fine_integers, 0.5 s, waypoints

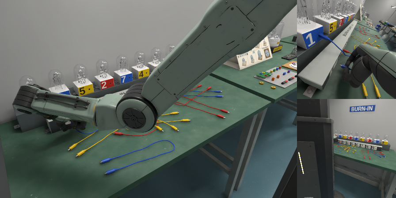R 671 -74 23, 25 -15 -96, -54 -84 0, 0, tips 23 42 129, 25 66 131, 8 54 75, -14 52 66. Base. Camera 136 427 554, 34 -79 -51, -92 -39 0
67072,-7423,2304,29096,-8481,4387,0,2308,4229,12875,2474,6568,13094,822,5420,7473,-1355,5203,6631,0,0,0

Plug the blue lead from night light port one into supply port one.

68542,-8184,2350,28997,-8899,4169,7,2328,5183,12359,2673,5612,12572,822,5417,7485,-1356,5164,6661,-8,0,0
